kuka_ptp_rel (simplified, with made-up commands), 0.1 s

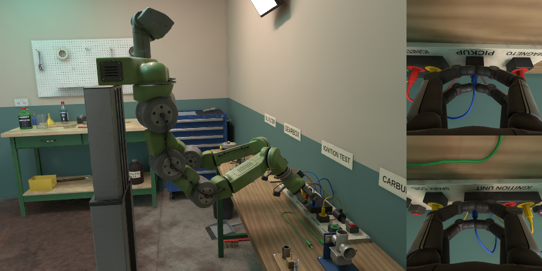R joints -20 9 23 80 11 -87 -46, 661 -50 55, 66 -1 -76, 0 100 -2, 0, tips 18 -3 130, 18 5 131, -18 5 128, -18 -5 129. L joints -7 -8 54 60 17 -78 -61, 664 145 52, 64 0 -77, 0 100 0, 0, tips 18 8 129, 18 -6 129, -18 -9 131, -18 9 130. Torso joints 728. Base. Camera 147 -1241 585, 8 98 -20, 100 -8 -3

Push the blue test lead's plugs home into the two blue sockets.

R: PTP_REL {A1 0.00, A2 -0.05, A3 0.02, A4 0.06, A5 0.01, A6 -0.03, A7 0.01}
R: SET_thumb({thumb_x 0.0, thumb_y -14.0, thumb_z 11.0})
R: SET_index({index_x 0.0, index_y 16.0, index_z 17.0})
R: SET_middle({middle_x 0.0, middle_y 16.0, middle_z 15.0})
R: SET_ring({ring_x 0.0, ring_y -16.0, ring_z 15.0})
L: PTP_REL {A1 -0.01, A2 -0.05, A3 0.03, A4 0.05, A5 0.00, A6 -0.02, A7 0.02}
L: GRIP(4.4)
L: SET_thumb({thumb_x 0.0, thumb_y 6.4, thumb_z 2.0})
L: SET_index({index_x 0.0, index_y -8.0, index_z 1.3})
L: SET_middle({middle_x 0.0, middle_y -5.0, middle_z 1.0})
L: SET_ring({ring_x 0.0, ring_y 6.0, ring_z 1.0})
